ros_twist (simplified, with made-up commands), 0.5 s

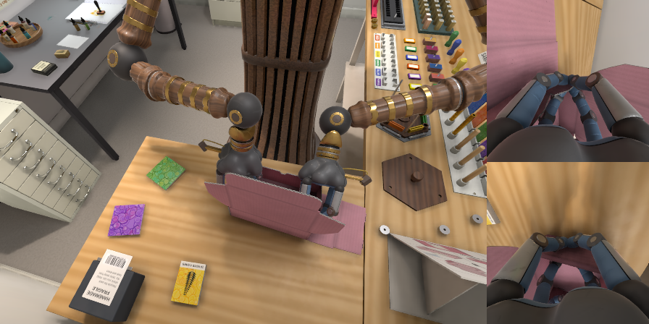R 565 -31 35, 31 -5 -95, -63 74 -25, 10, tips 0 -11 175, 10 -1 174, -4 19 169, -16 5 173. L 616 200 55, 85 -2 -53, 39 70 60, 1, tips 0 10 177, 10 1 177, -1 -11 177, -12 -1 177. Base. Camera 863 107 728, -50 -18 -85, -26 96 -5

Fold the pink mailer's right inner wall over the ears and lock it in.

right_twist: {linear: {x: -0.001, y: 0.001, z: -0.014}, angular: {x: -0.34, y: 0.03, z: 0.00}}
right_gripper: {position: 0.000}
right_thumb: {thumb_x: 0.000, thumb_y: -0.004, thumb_z: 0.004}
right_index: {index_x: 0.000, index_y: 0.002, index_z: 0.000}
right_middle: {middle_x: -0.004, middle_y: -0.007, middle_z: -0.005}
right_ring: {ring_x: 0.002, ring_y: 0.004, ring_z: -0.002}
left_twist: {linear: {x: -0.001, y: 0.000, z: 0.000}, angular: {x: 0.00, y: 0.00, z: 0.00}}
left_gripper: {position: 0.000}
left_thumb: {thumb_x: 0.000, thumb_y: 0.000, thumb_z: 0.000}
left_index: {index_x: 0.000, index_y: 0.000, index_z: 0.000}
left_middle: {middle_x: 0.000, middle_y: 0.000, middle_z: 0.000}
left_ring: {ring_x: 0.000, ring_y: 0.000, ring_z: 0.000}
cmd_vel: {linear: {x: 0.000, y: 0.000}, angular: {z: 0.000}}
